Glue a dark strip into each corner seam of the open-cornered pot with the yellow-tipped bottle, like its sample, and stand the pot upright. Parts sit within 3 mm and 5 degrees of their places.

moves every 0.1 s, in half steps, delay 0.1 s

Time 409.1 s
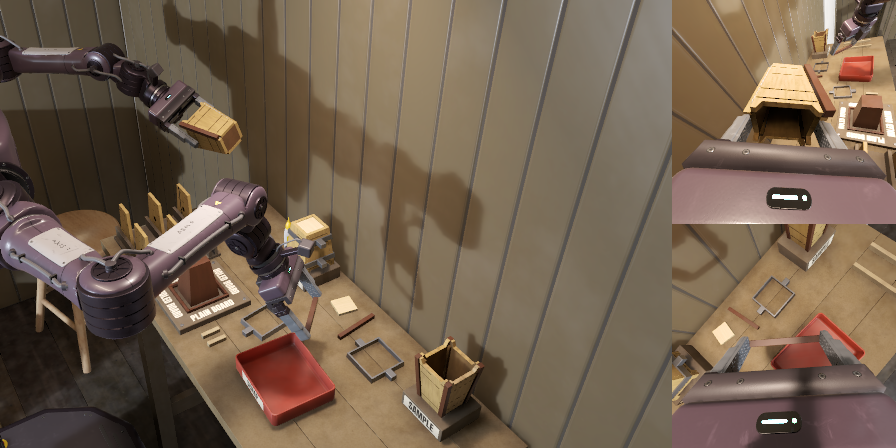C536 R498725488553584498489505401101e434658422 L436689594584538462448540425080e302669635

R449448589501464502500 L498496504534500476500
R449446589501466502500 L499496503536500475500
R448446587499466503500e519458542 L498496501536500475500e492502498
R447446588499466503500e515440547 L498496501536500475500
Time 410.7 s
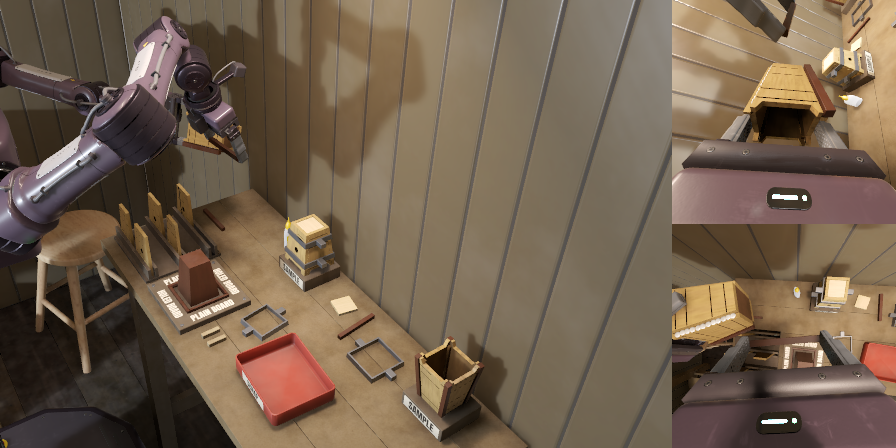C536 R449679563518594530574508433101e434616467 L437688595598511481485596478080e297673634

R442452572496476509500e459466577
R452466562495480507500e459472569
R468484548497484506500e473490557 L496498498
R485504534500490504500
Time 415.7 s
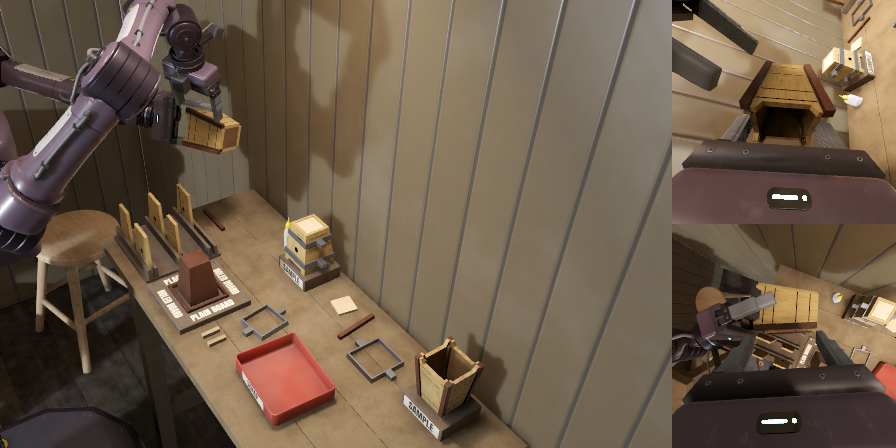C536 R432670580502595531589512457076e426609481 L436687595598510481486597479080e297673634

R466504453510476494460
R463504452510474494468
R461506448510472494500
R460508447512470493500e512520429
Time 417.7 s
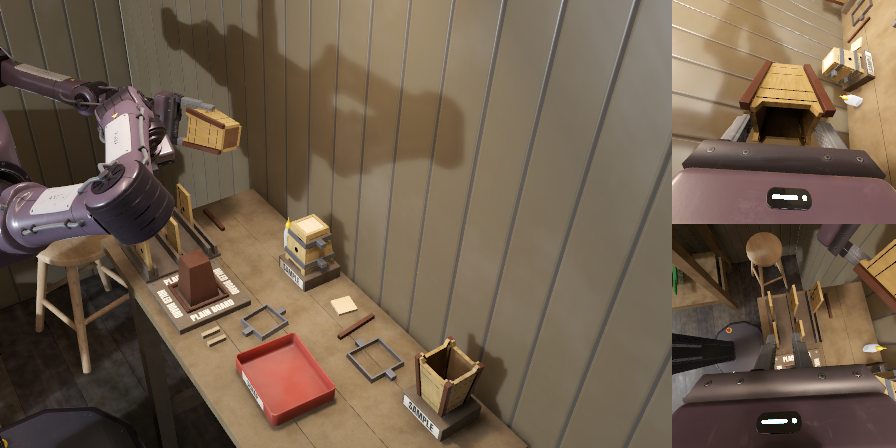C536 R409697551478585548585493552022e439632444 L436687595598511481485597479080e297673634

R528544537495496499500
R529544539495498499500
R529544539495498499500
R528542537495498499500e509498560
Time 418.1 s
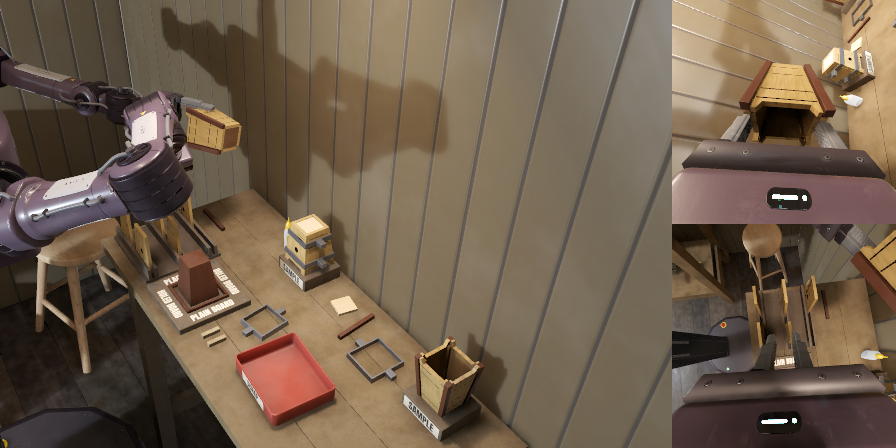C536 R415706558477587544584494554022e442631453 L436687595598510481485597479080e297673634

R528542537496498498500
R528542537495498496500 L496496500
R528542537494498497500 L487494510
R531542538495498499500 L474490524
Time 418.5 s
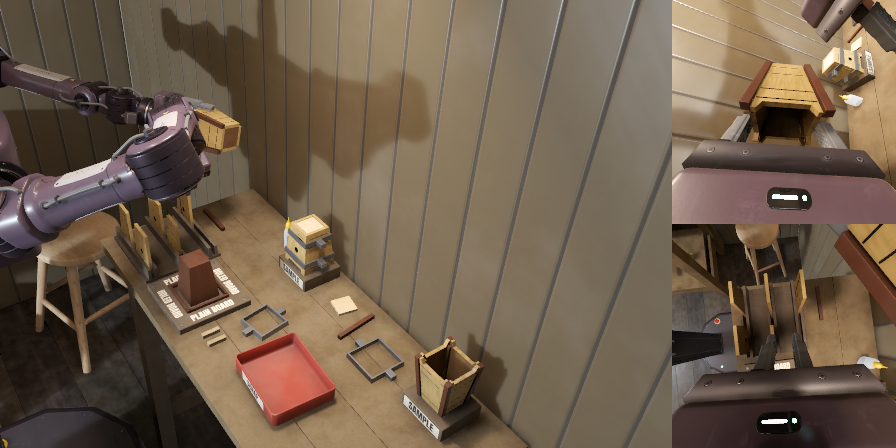C536 R422716567478589540583495556022e444632466 L436687596598510481486597479080e297673634

R528544537495498499500 L458484543
R528542537495500499500 L444476560
R528542537495498499500 L436472569
R528544537495498496500 L432472571
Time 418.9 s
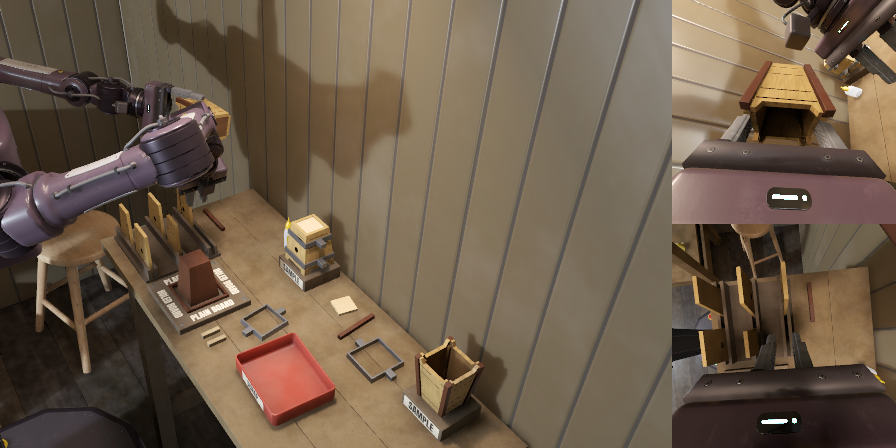C536 R429727577478591535582498557022e444637483 L426683607598510481486597479080e280668629

R528544537495498496500 L433474573
R530542536495498499500 L433474573
R528542533 L433472573
R523542528496498498500 L435472572
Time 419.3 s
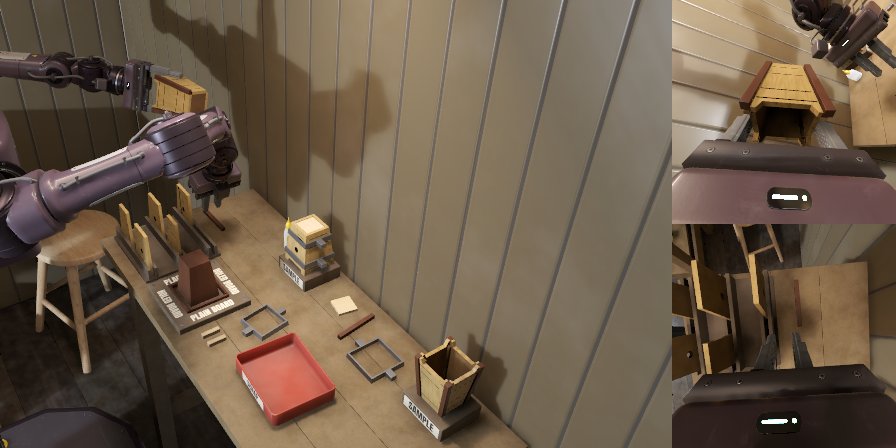C536 R435736585479593530581499559022e443641493 L413679622598510481485597479080e269664623

R515538522 L437474568
R510532517497500499500 L442476563
R506528510 L453480547
R500524504 L471486530
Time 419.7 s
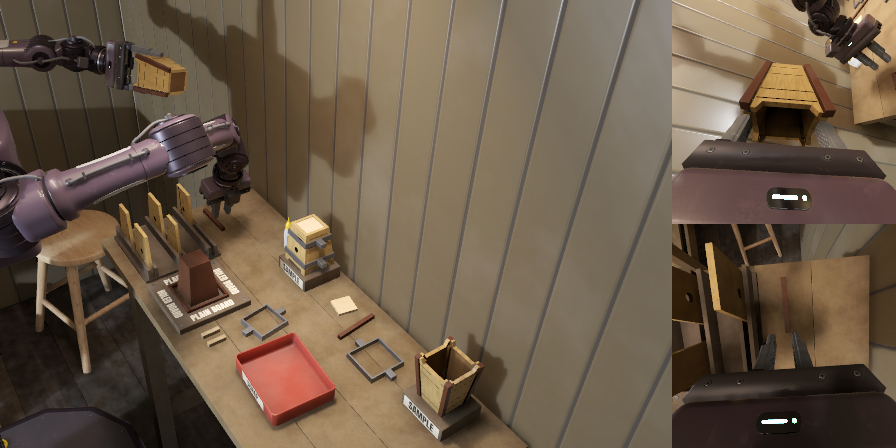C536 R439745591479594527580500560022e441647502 L398673638598510481485597479080e260660616

R499514498 L486492512e498508501
R501502497
hold
hold
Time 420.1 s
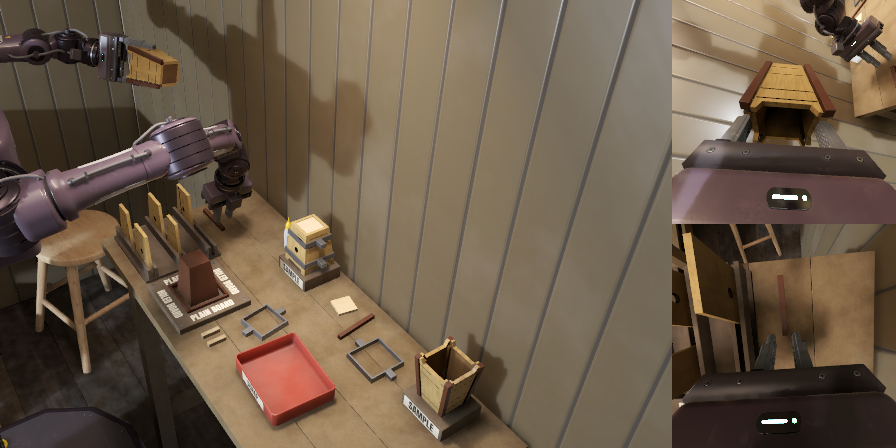C536 R439749592479594527580500560022e440649504 L394672642598510481486597479080e258660615

hold
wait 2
R497510499
R496522500500498500500
R496530500
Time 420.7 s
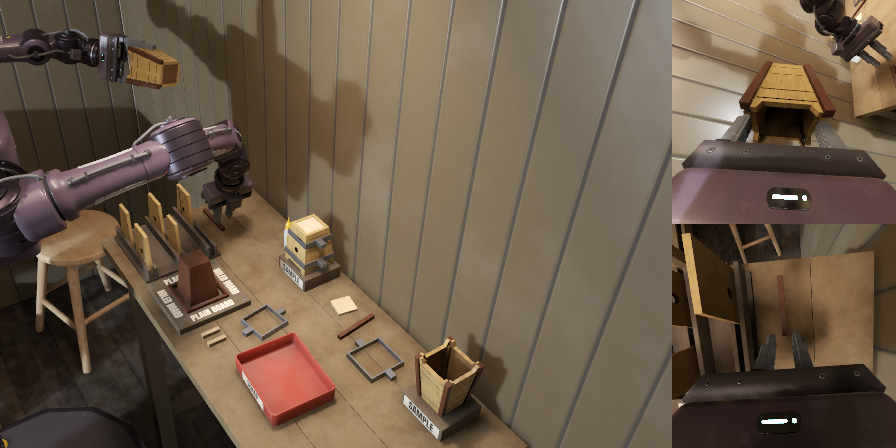C536 R439750593479594527580500560022e440650505 L394672642598510481486597479080e258660615

R497532502
R495530503502500499500
R495524503
R498512501
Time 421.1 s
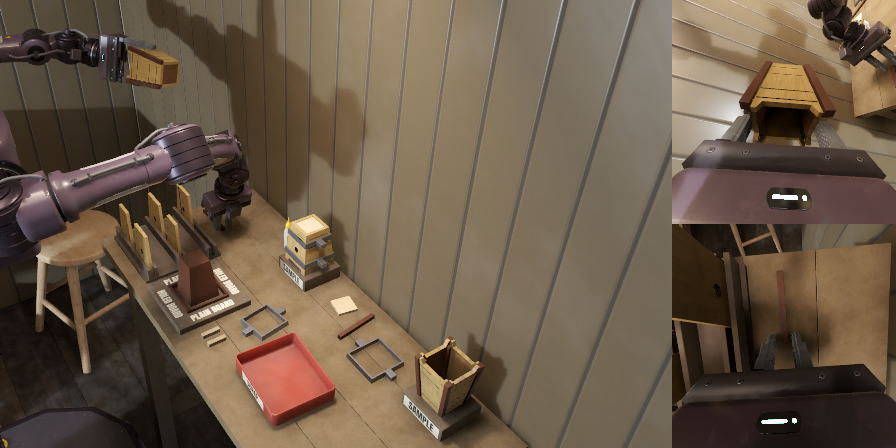C536 R438757594479594527580500560022e440655508 L394672642598510481485597479080e258660615

hold
R500498496
R500498496500500500478
hold
hold
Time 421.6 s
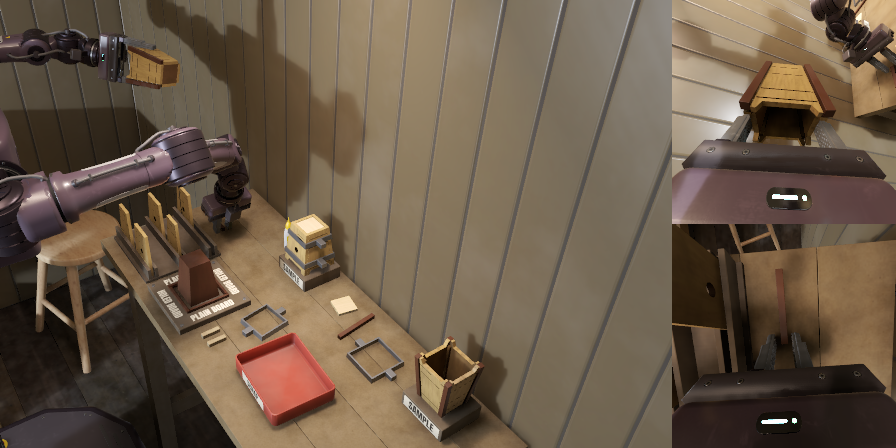C536 R438758594479594527580500560022e439655508 L394672642598510481486597479080e258660615

R498498497
hold
hold
hold
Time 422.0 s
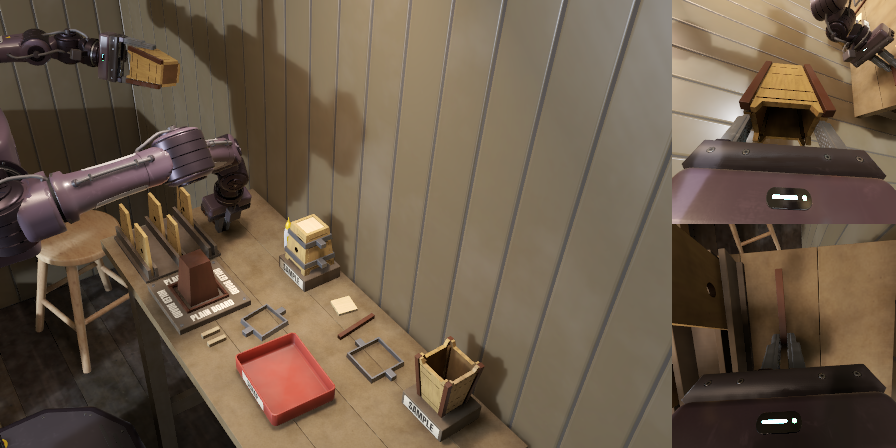C536 R438758594479594527580500560009e439655508 L394672642598510481486597479080e258660615

hold
R503482494
R509464492500502500500
R525452500500510500500
R542452508500518500500
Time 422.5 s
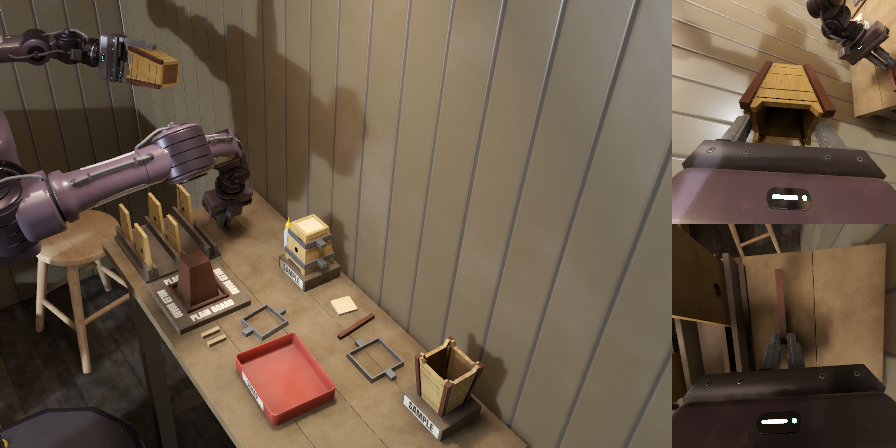C536 R441752594480594528582500558009e440652506 L394672642598510481486597479080e258660615

R554464522500524500500
R559480531500528500500
R545502527500524500500
R528520516502516499500
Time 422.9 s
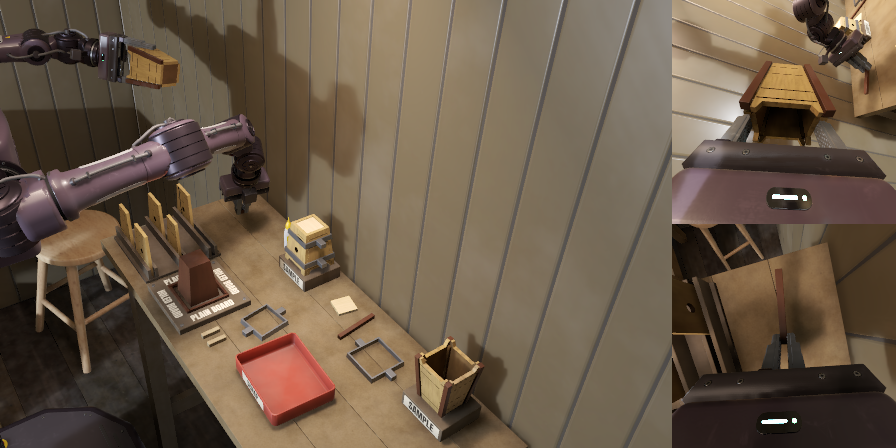C536 R452747599485594531590500543009e439652508 L394672642598510481486597479080e258660615

R514534508
R504538502
R499536498500502500500
R497530499 L499496498
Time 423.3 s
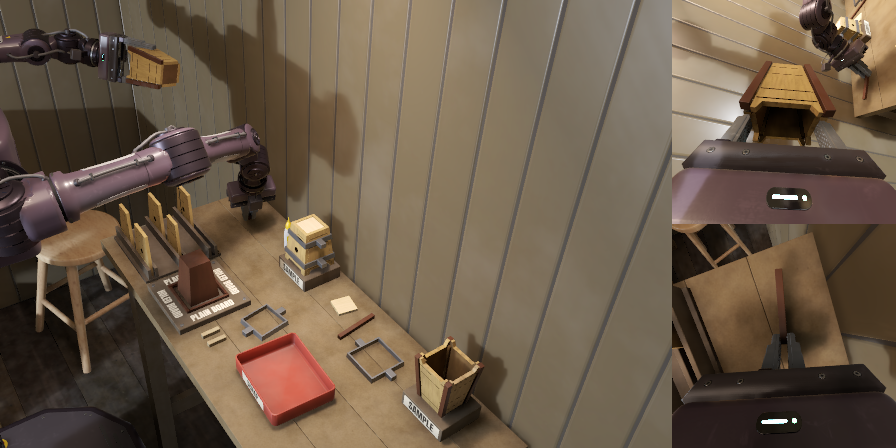C536 R454755601487594532592500538009e437658512 L394672642598510481486597479080e258660615

R497518499
R498504497502500499513
hold
R500498496500500500500
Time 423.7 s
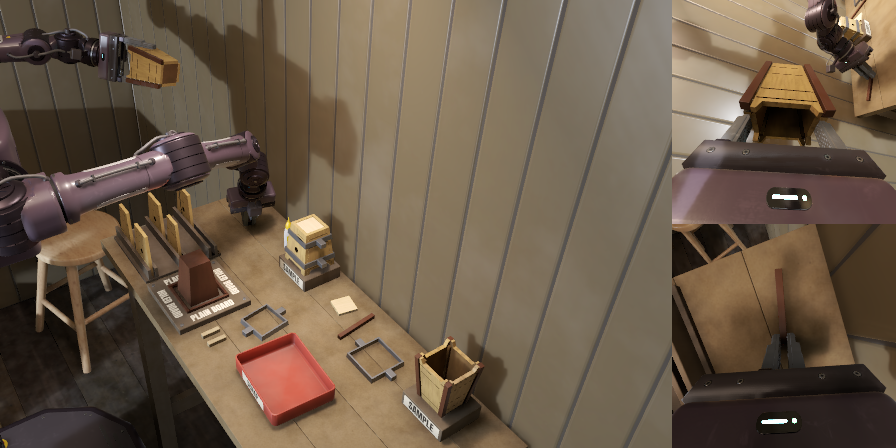C536 R454758602487594532593500538009e437661513 L394672642598510481486597479080e258660615

L500498496
hold
hold
hold
R498480497
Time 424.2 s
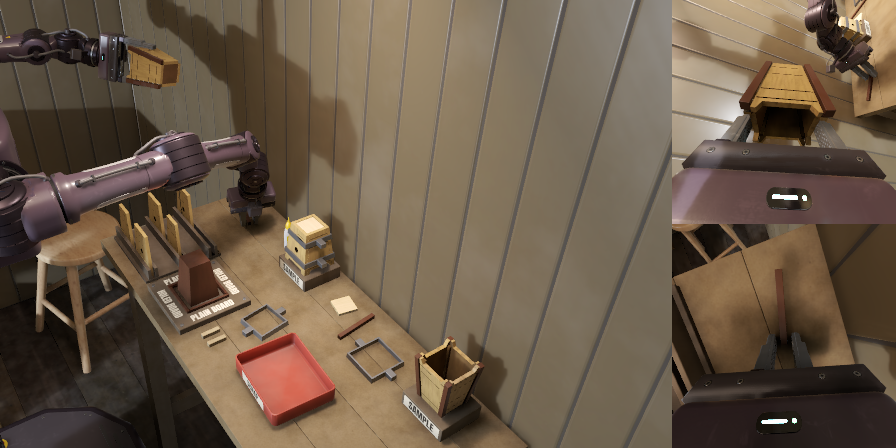C536 R454758602487594532593500538022e436661513 L394672642598510481486597479080e258660615

R500462496502502499536
R502458492505512497500
R504466484510524497500
R509474476517538493500
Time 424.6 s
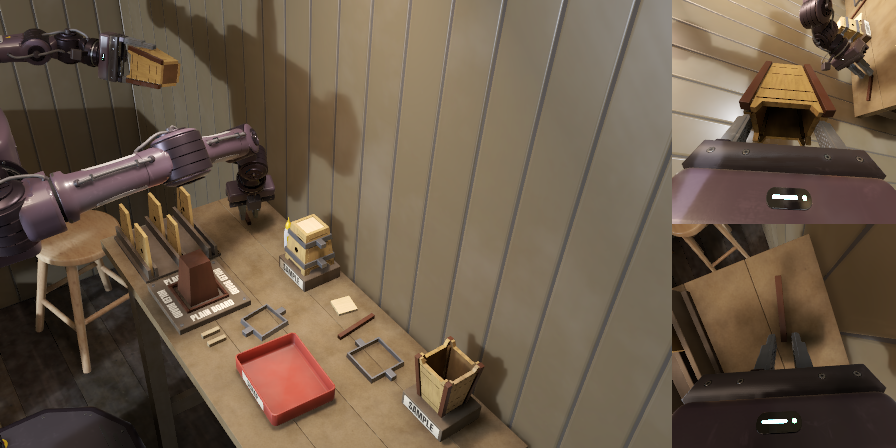C536 R454752601491593535595498532022e440656507 L394672642598510481486597479080e258660615

R511482471522550490500e535494427 L501498495
R513482470526556490500e528496431 L511502482
R513482467526556490500e521504444 L523506468
R515482466525556488500 L539512452
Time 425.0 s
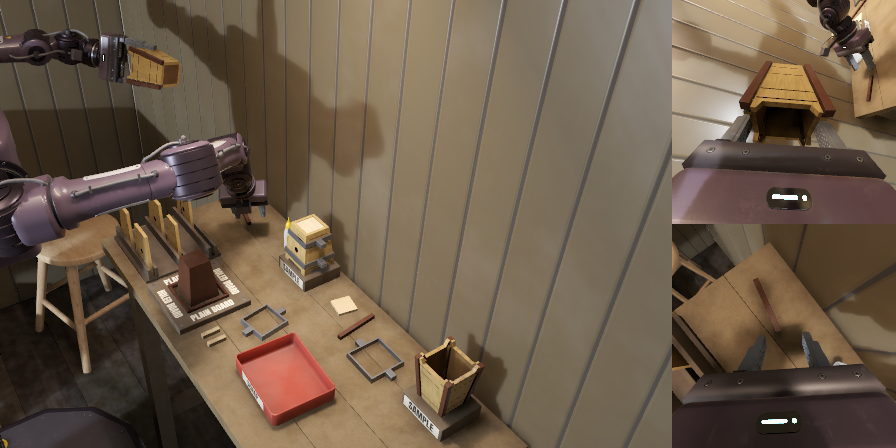C536 R457748596510587548599489498058e446654494 L396672641598510481486597479080e258661615

R517482465525558488500 L554518437
R516484463526558490500 L561524426
R515482462526558490500 L566524421
R516482459525558488500 L566522421
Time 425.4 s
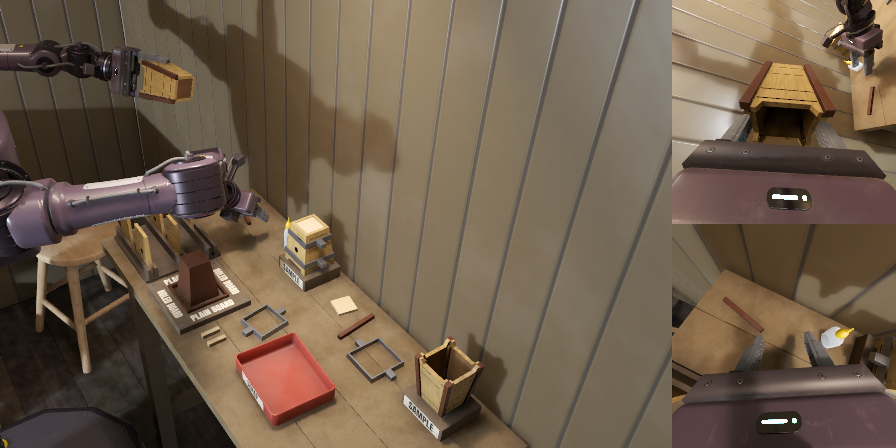C536 R460744587543573553585487449058e449658485 L409677626598510481486597479080e267663622

R514482460525558488500 L566522421
R513484458525558488500 L566522421
R515486462524554489500 L564524422
R526500473518542492500 L560522424
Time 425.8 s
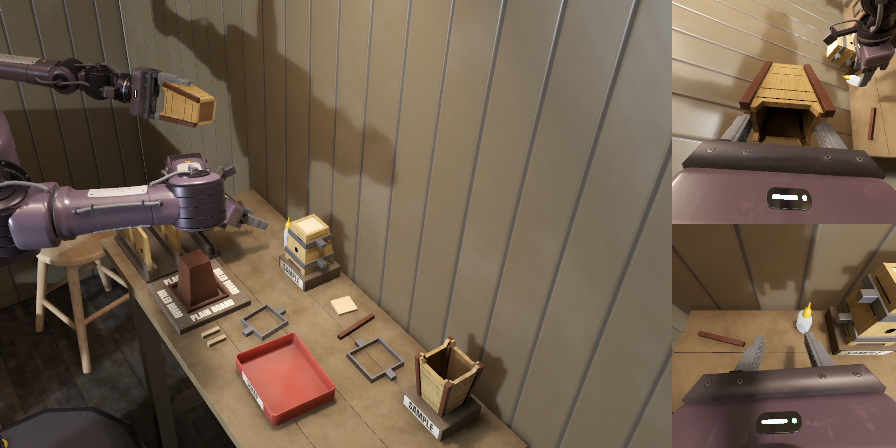C536 R463741580567561543558493419058e449665487 L422682612598510481486597479080e278667628

R535514485512530493500 L556520429e580522523
R536520495507518496500e491512521 L544514445
R530520504503508498500 L529508463
R516510504 L511504480
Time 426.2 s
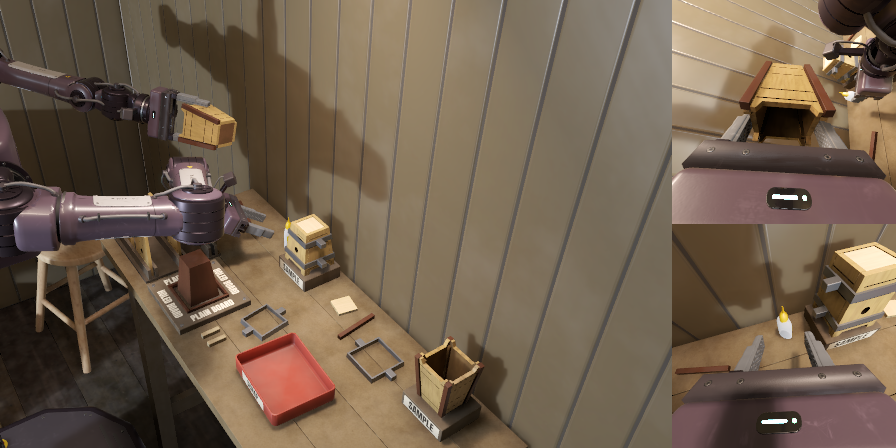C536 R470743577579553531537500407058e447673491 L435687597598510481486597479080e294672633

hold
hold
R498498497
hold
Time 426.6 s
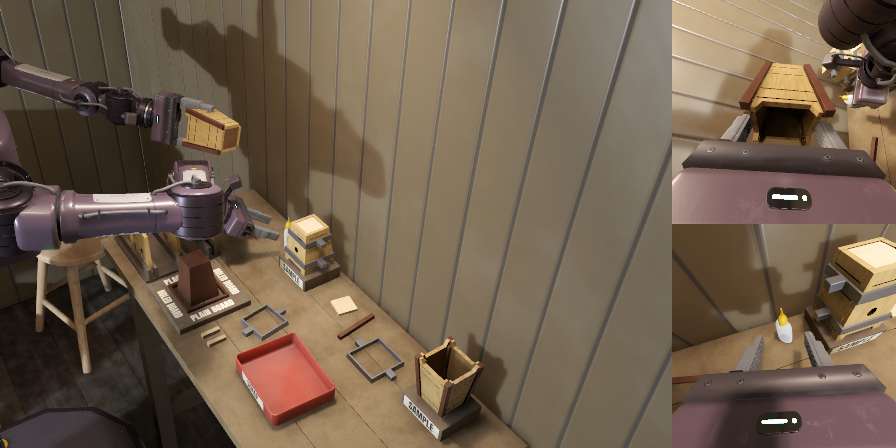C536 R472744578579553531536500407058e447672492 L436688595598510481486597479080e297672634

hold
hold
hold
R508506502
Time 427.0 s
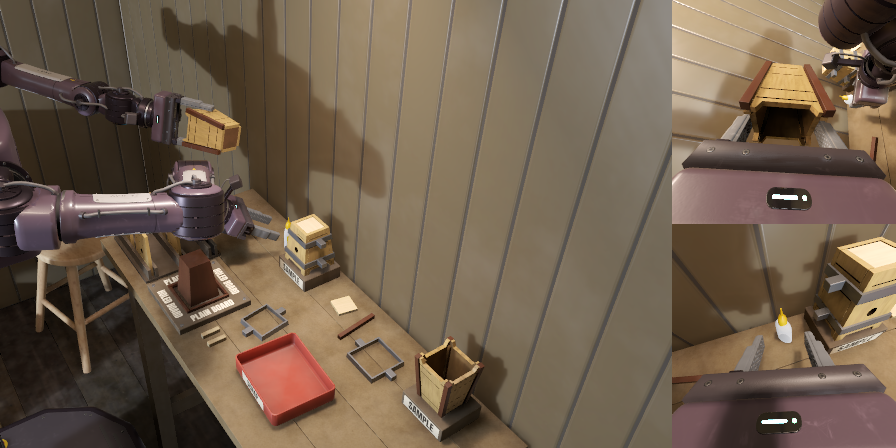C536 R472745577579553531536500407058e447672492 L436688595598510481486597479080e297672634

R519516505
R527524507498500501500
R531526510498500501494
R531524510
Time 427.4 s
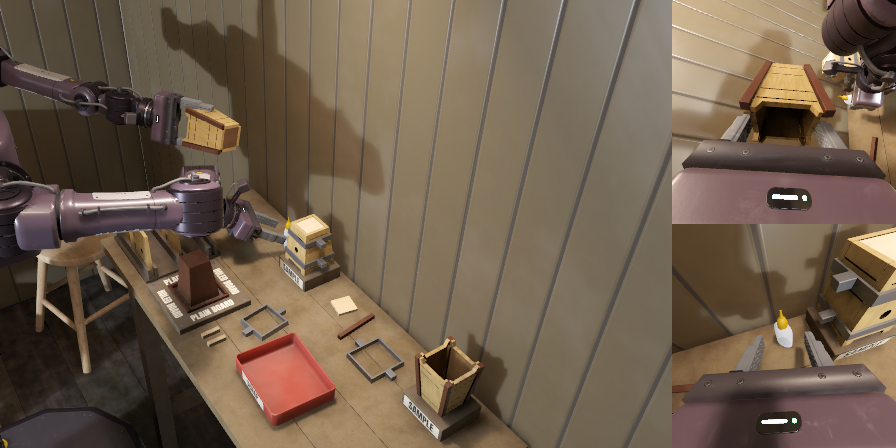C536 R477749579579553530536499407058e446672493 L436688595598510481486597479080e297672634

R528522509
R525520507
R519516505502500499494
R510508501
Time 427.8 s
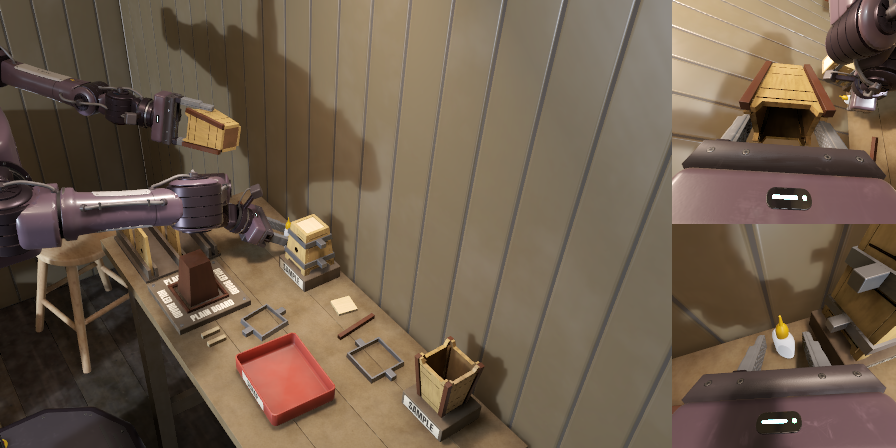C536 R484754582579553530536499407046e445672496 L436688595598510481486597479080e297672634

R502502499500498500494
hold
R500498496500500500494
hold
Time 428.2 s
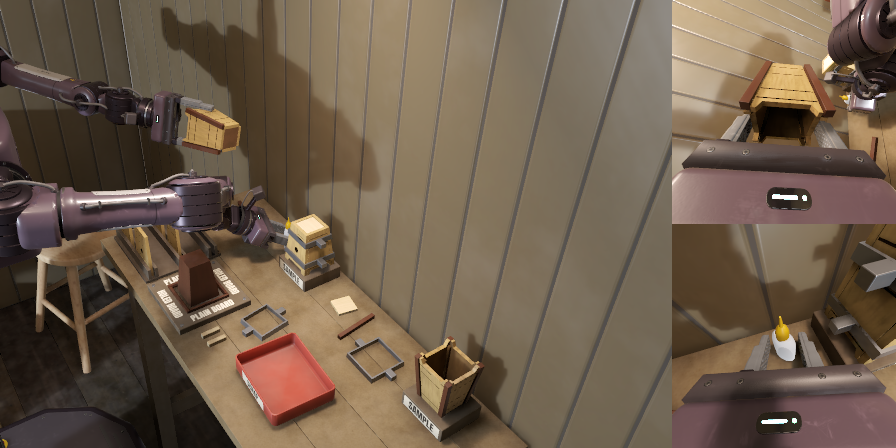C536 R484755582579553531536499407035e445672497 L436687595598510481486597479080e297672634

R499498498500500500494
hold
R499498498500500500494
hold
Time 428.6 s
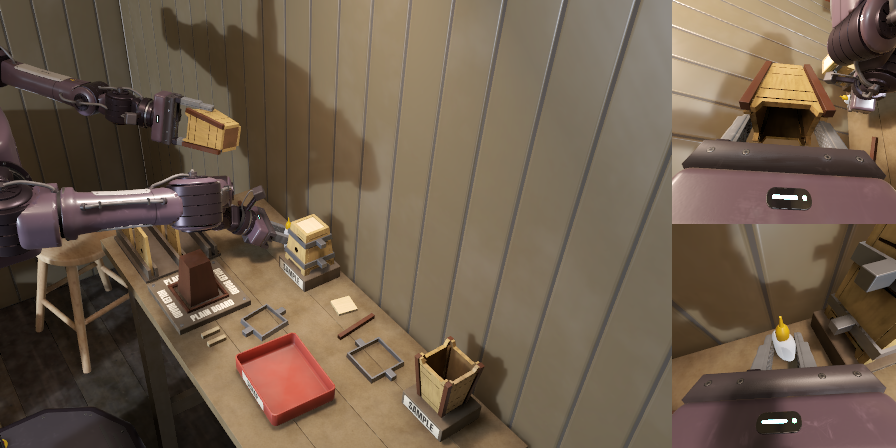C536 R485755582579553530536499407028e445672497 L436688595598510481486597479080e297672634

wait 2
R494480494503500501504 L500498496504500495500
R488460491503502501500 L501496497509500492500
R478442482507504508500 L499496498513500490500
R470428471513508515500 L498496497515500489500
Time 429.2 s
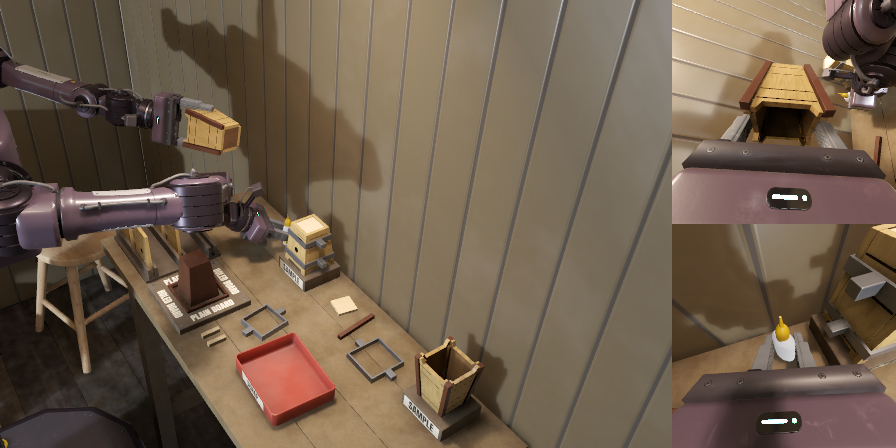C536 R483749581579554531536501407027e447670493 L436687595598508481489598483080e297673634

R463424459524516526500e518490439 L498496497518500487500
R459424448534522536500e514492428 L500496496523500484500
R456424442539524540500e514492420 L501496497527500482500
R455424441539524540500e509494419 L501496497529500481500
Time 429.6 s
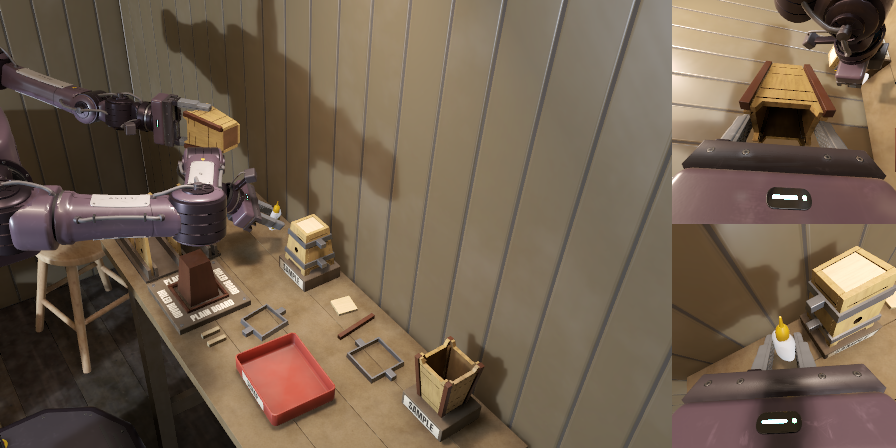C536 R474733572570563534521527406027e450668476 L436687595598501482499600499080e297675633

R454422443540524542500e503486420 L499494498531500478500
R453424446541524543500 L496494498531500478500
R454424452541524543500e493474419 L496494498531500478500
R455424461541524543500e490462425 L498494497531500478500
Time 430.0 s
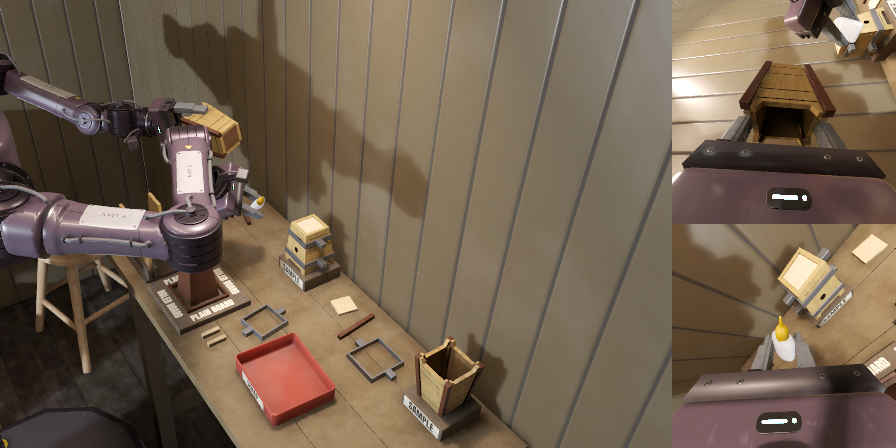C536 R465716560555571544491557418027e450663458 L436686595597489480515596523080e299678633

R456424472539524544500 L498496497531500478500
R460428482540524546500 L498496497529500479500
R465430495540524546500 L499496498526500481500
R468432504540524546500 L499496498525500483500
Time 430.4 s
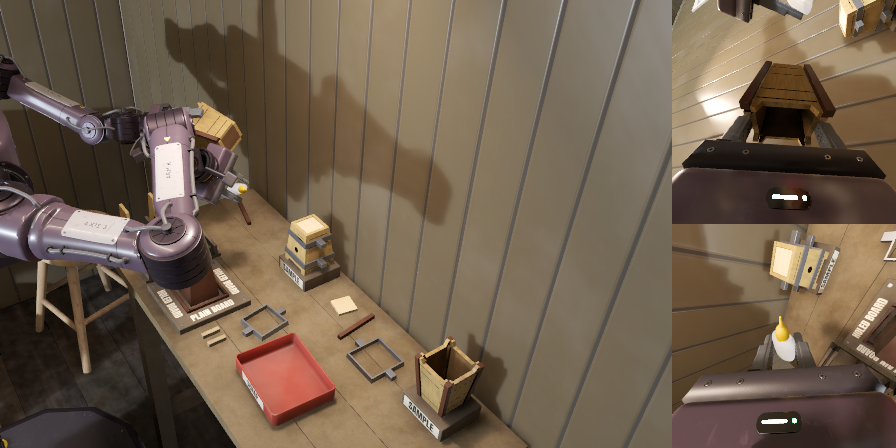C536 R456700555540572557456569443027e446660444 L436685595595479476530585544080e301680633

R472434516540524546500 L497498499522500485500
R474436524538524547500 L496496498516500488500
R479438535538524547500 L496496498513500490500
R482440545538522547500 L497496499509500492500
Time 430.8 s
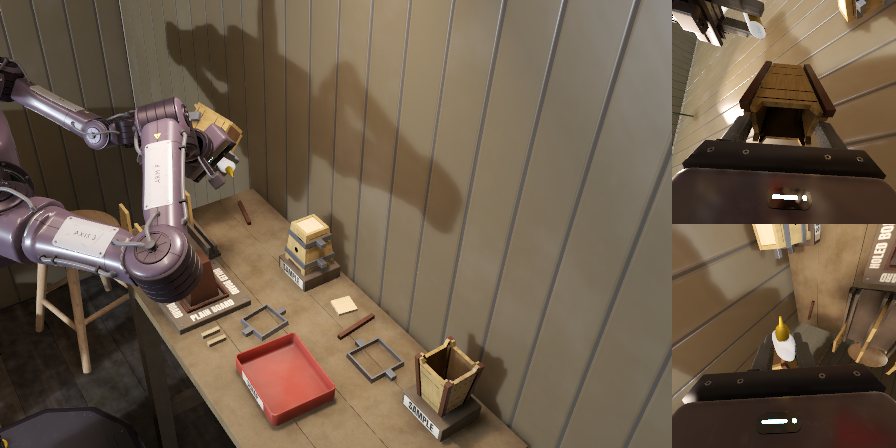C536 R451686559528565571424560474027e445660441 L436685595592473473538574556080e302681633

R486444552538522547500 L499498498
R488444555539524544500 L499500498502500499500
R488444555539524544500
R486442556538522547500
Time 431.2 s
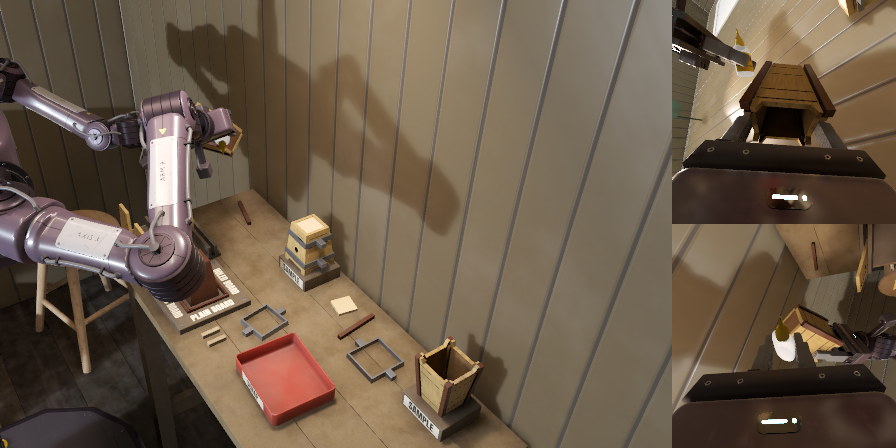C536 R448673571521551584405532504027e447663445 L436685595592472472540571559080e303681633

R490444554537522545500
R492452551534522540500
R496472549528516533500
R499494547518512524500
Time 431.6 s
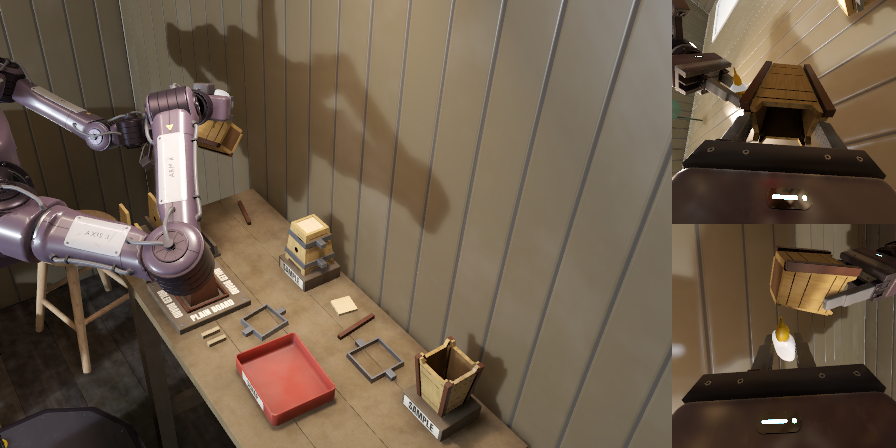C536 R446663583521534592403496524027e449666453 L436685595592472472540571559080e302681633

R501514538510506513500
R503522526505502504500
R502516512
R498504501
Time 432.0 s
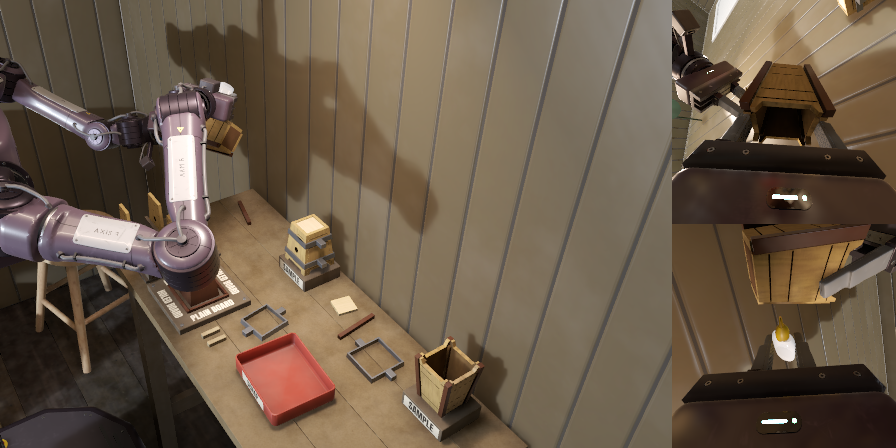C536 R447666591522530593405486527027e450670457 L436685595592472472540571559080e302681633

hold
hold
hold
L499498498
